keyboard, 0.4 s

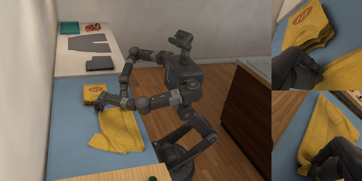R -14 1129 1467, 0 100 0, 7 0 -100, 1, tips 14 36 125, 21 51 126, 3 53 126, -13 48 122, -28 49 110. L -196 1132 1423, 0 100 0, 44 0 -90, 0, tips 15 -39 125, 22 -52 126, 5 -50 125, -12 -47 121, -28 -49 109. Base. Camera 1153, 3 55 84, 100 -6 0

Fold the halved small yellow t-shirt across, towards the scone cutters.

R> d4 r28 s14 x1 thumb 0 1 -1 index 0 -1 -1 middle 0 -2 0 L> d4 r28 s14
